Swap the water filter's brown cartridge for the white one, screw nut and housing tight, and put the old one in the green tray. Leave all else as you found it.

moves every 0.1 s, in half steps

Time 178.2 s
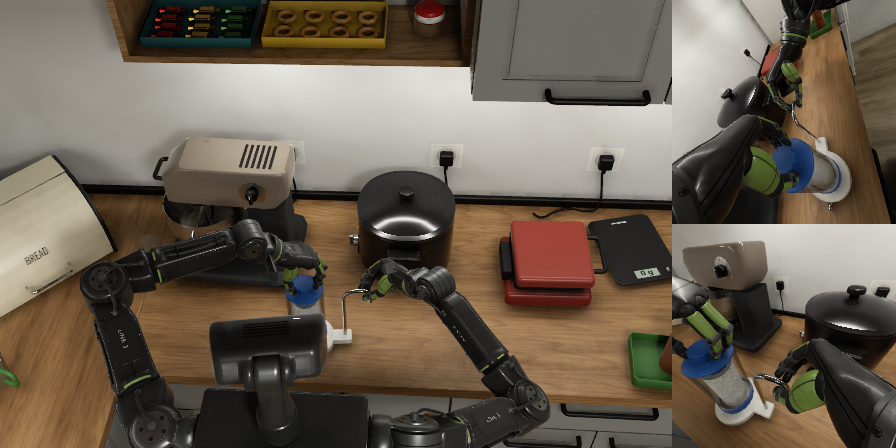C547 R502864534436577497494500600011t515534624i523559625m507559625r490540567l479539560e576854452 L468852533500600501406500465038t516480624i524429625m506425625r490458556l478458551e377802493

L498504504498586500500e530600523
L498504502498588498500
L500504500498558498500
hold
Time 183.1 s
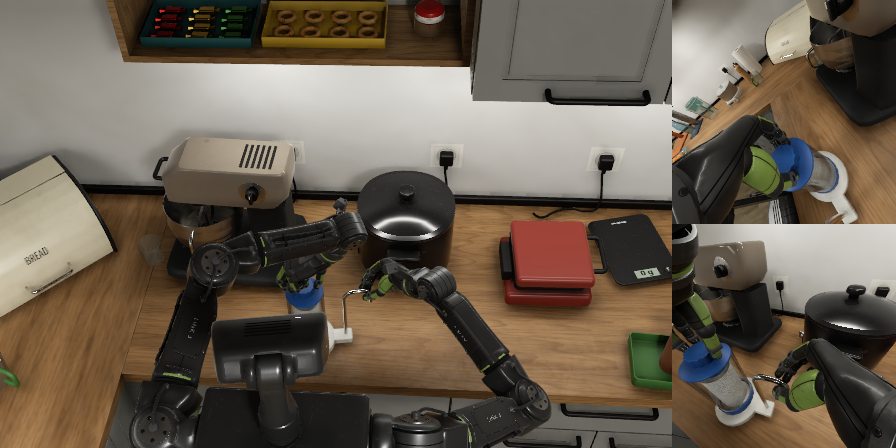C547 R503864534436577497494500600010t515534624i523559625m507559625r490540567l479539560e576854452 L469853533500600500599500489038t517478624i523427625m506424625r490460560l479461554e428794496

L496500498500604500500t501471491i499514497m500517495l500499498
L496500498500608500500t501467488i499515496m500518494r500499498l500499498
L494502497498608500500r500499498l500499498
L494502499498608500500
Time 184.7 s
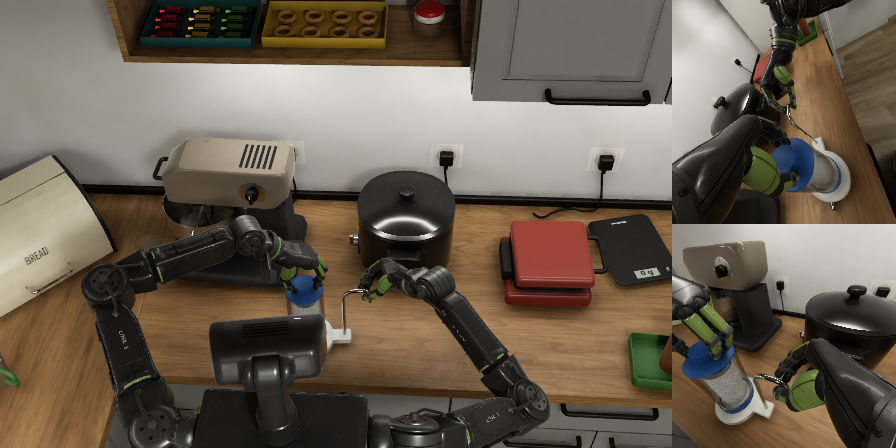C547 R502864534436577497494500600010t514534625i523559625m507559625r490540567l479539560e576854452 L468853533500600501403500474038t518479624i524428625m506425625r490458556l478459551e377804493

Rt501500500 L500504500500558500500e523530514
L500504498498558500500t496467489r500499499
L502504500498554498500
L502502498500536498500
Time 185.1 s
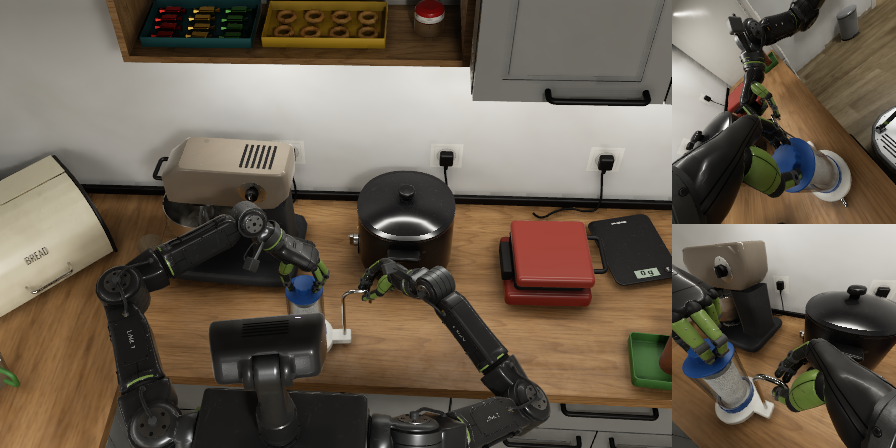C547 R502864534436577497494500600011t515533625i523559625m507559625r490540567l479539560e576854452 L468853533500600501401500512037t522479624i523428625m505426625r490457556l478459551e382809496

Lt492467489m501514495
Rt500502499
Rt500503499 Lt490467489i499513497
Rt500504499 L504502496
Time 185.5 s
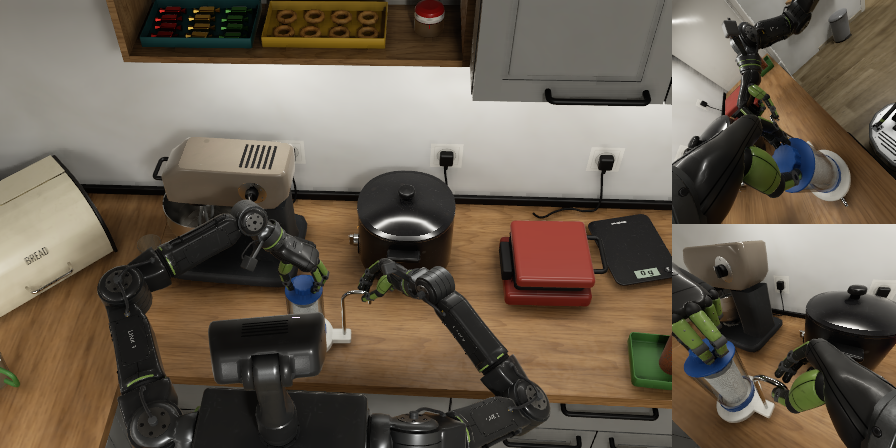C547 R502864534436577497494500600013t515532625i523559625m507559625r490540567l479539560e576854452 L467853533500600501401500515037t521479624i523428625m506426625r490457556l478459551e383810496

Rt500498499i500507500m500507500 Lt497476494i499510498m501511497
Rt500484499i500519501m500519501 Lt497491498i500503499m500504499
Rt500474498i500521500m500520500 Lt500501500i500499500m500499500
R502496498t500475498i500517500m500517500 Lt500502500i500496500m500497500
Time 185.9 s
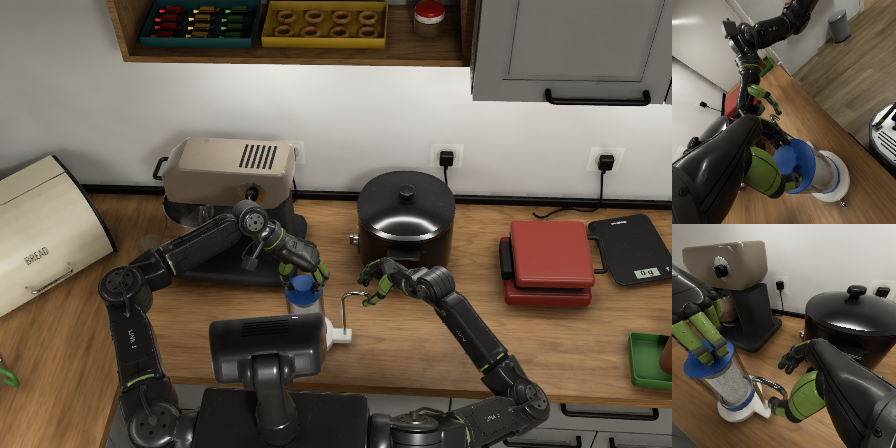C547 R502864535436577497495500600051t515512624i523579626m507578625r490540567l479539560e576854452 L468853533500600501401500515041t521483624i524428625m506426625r490457556l478459551e383810497

Rt500490500 Lt500503500i500494500m500494500
Rt500500501 L500498496498500500500t497515500i500484501m500484500r500501504l500500503
Rt500504501 Lt495515499m500488500r500501503l500501503
Rt500503500 Lt494511499r500502506l501502506
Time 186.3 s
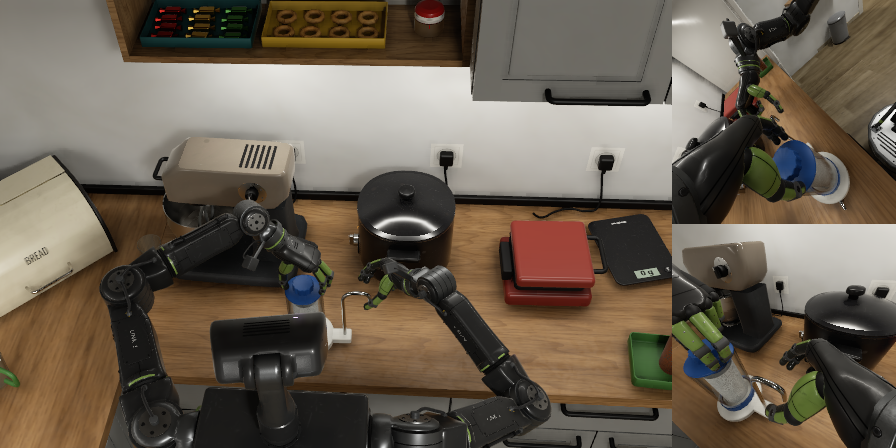C547 R503863535436577497495500600061t515508624i523584626m507584625r490540567l479539560e576854452 L468853533500600500401500516070t518497624i524412626m506412625r490458559l478459554e384810497

Lt497501500r500501504
L498498498l500500503
Lt500497501r500500502l500500502
Lr500500502
Lm501499500r500500502
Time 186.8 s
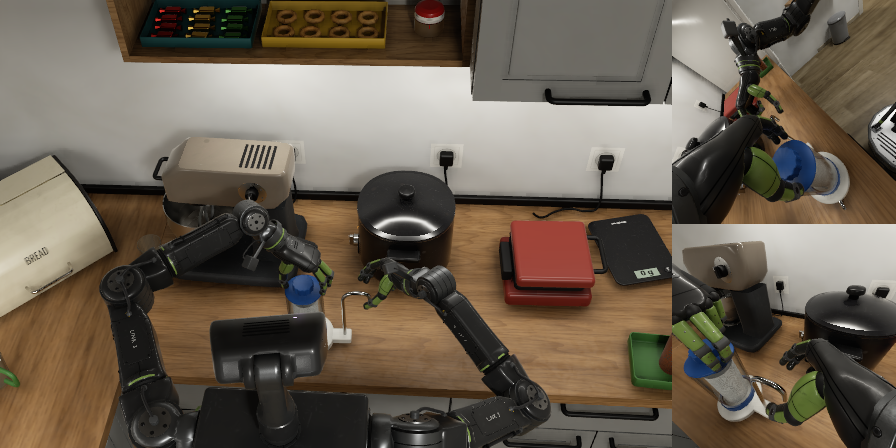C547 R503863534436577497494500600060t515509624i523584626m507584625r490540567l479539560e576854452 L468853533500600500401500516069t515496625i524411626m506411625r490459564l478461559e384810497

Lr500500502l501500501
R502492498 L498492498
R516476500 L498474498
R532458499 L498456498
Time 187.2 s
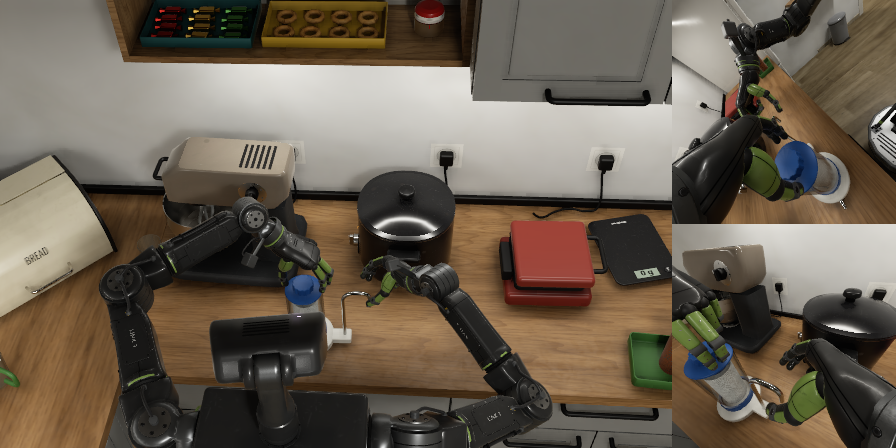C547 R505860535436577497494500600060t515509624i523584626m507584625r490540567l479539560e577853452 L468850533500600500401500516069t515496625i524411626m507410625r490459566l479461559e384809497

R540440500 L497444494500492500500e498466496
R542430500 L493438491500482500500
R538432500 L485440487500468500500
R530444499 L481446484500456500500
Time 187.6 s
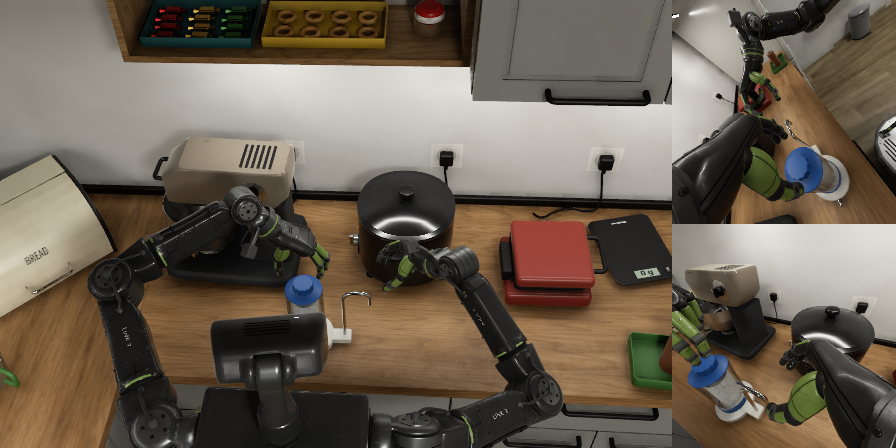C547 R514847535436577497495500600060t515509624i523584626m507584625r490540567l479539560e581846453 L467838531500600500400500498069t515496625i524411626m507410625r490459566l479461559e381802494

R514466497 L480454482500452500500
L478462482500452500500
L476472480500452500500e465460468
L474484477500452500500
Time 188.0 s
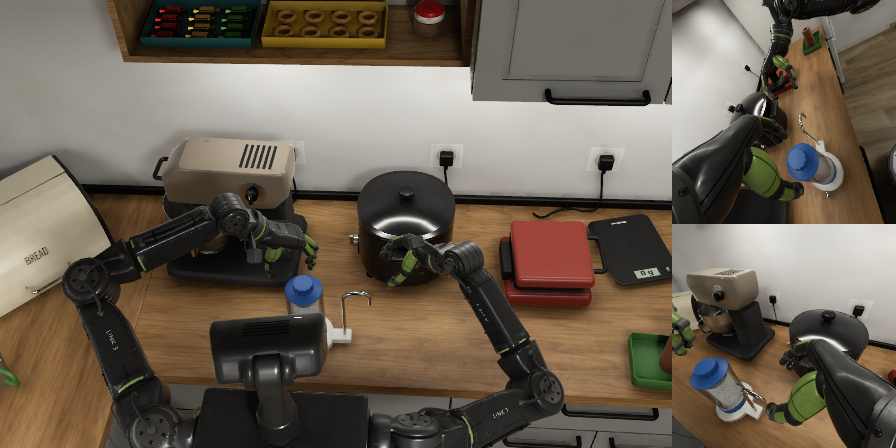C547 R515845535436577497494500600060t515509624i523584626m507584625r490540567l479539560e581844453 L462831528500600500407500463069t515496625i524411626m507410625r490459566l479461559e372793488

L472498473500454500500
L472510473500458500500
L482508482500472500500
L493502493
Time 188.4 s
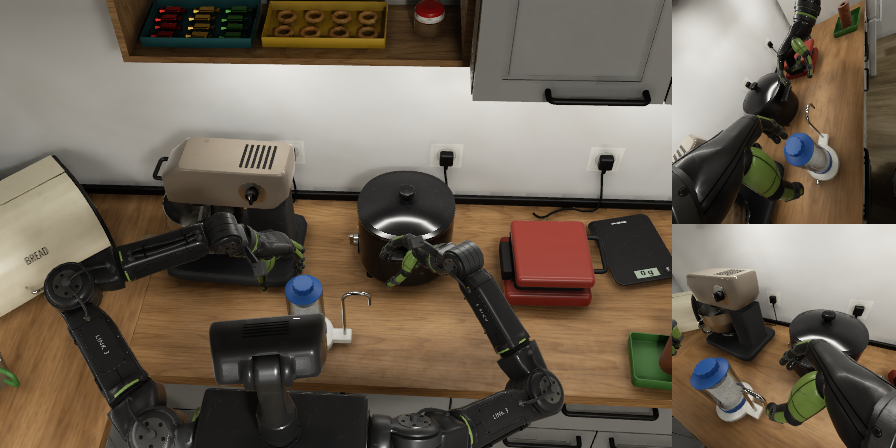C547 R515844535436577497494500600060t515509624i523584626m507584625r490540567l479539560e581844453 L457832524500600500419500441069t515496625i524411626m507410625r490459566l479461559e366789483

hold
hold
hold
hold
L498496496
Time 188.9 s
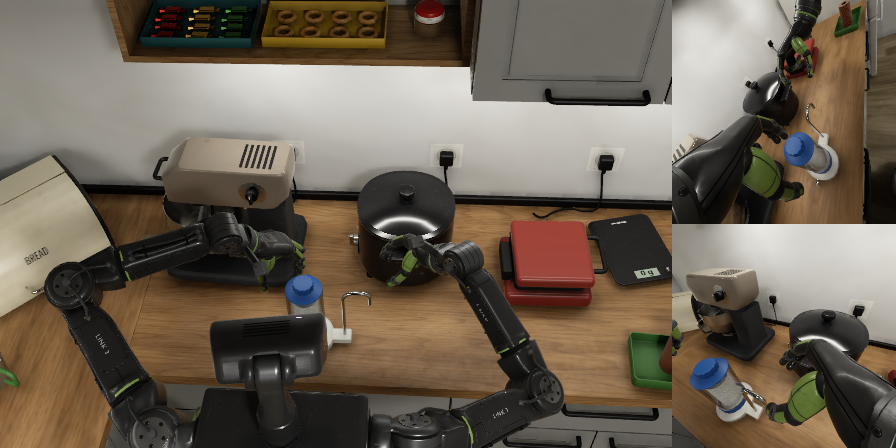C547 R515845535436577497494500600060t515509624i523584626m507584625r490540567l479539560e581844453 L458832524500600500419500441069t515496625i524411626m507410625r490459566l479461559e366789483

L500496496
R500498498
hold
hold
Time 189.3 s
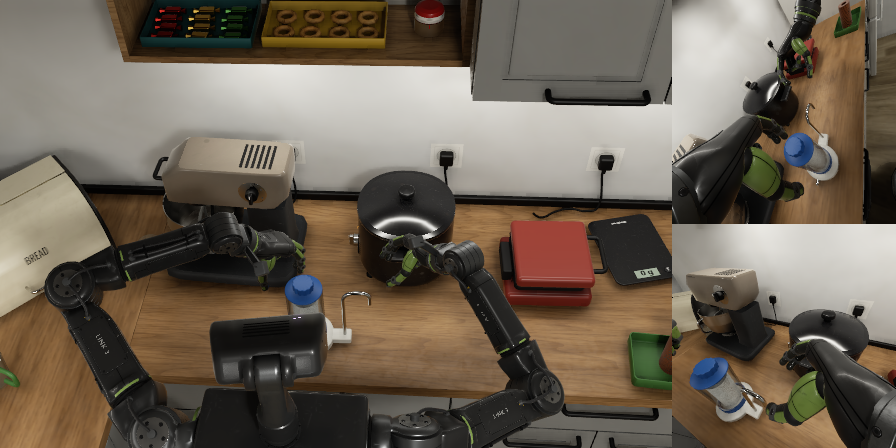C547 R516845535436577497494500600060t515509624i523584626m507584625r490540567l479539560e581844453 L458832524500600500419500441069t515496625i524411626m507410625r490459566l479461559e367789483

hold
hold
hold
hold
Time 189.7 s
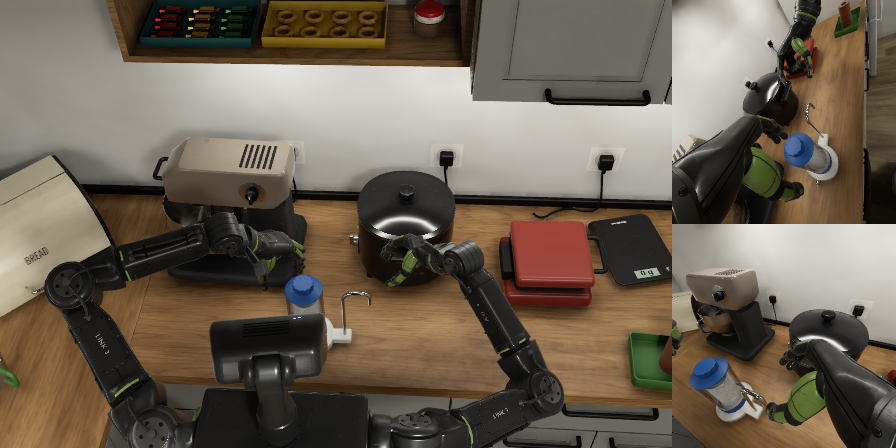C547 R515845535436577497494500600060t515509624i523584626m507584625r490540567l479539560e581844453 L458832524500600500419500441069t515496625i524411626m507410625r490459566l479461559e367789483

hold
hold
hold
hold
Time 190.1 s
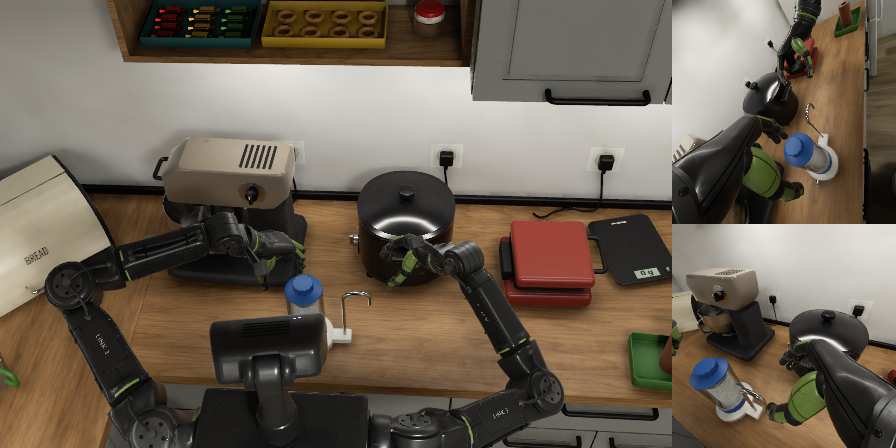C547 R516845535436577497494500600060t515509624i523584626m507584625r490540567l479539560e581844453 L458832524500600500419500441069t515496625i524411626m507410625r490459566l479461559e367789483

done
